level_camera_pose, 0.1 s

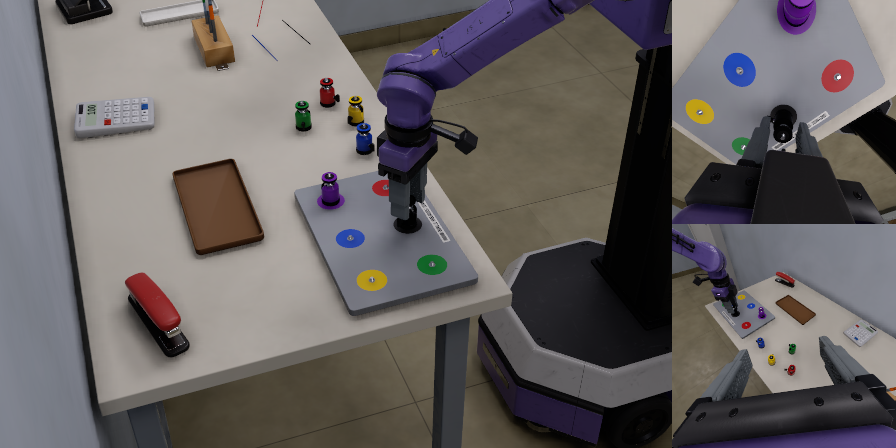R 8 636 1536, -38 55 -74, -93 -19 32, 94. L 69 887 1108, 0 100 0, 54 0 84, 38. Camera 946, -3 64 77, 100 5 0
R502659634462555426407481532094 L517722527500600500554500584038

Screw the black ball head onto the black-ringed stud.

L517722527500600500493500600038
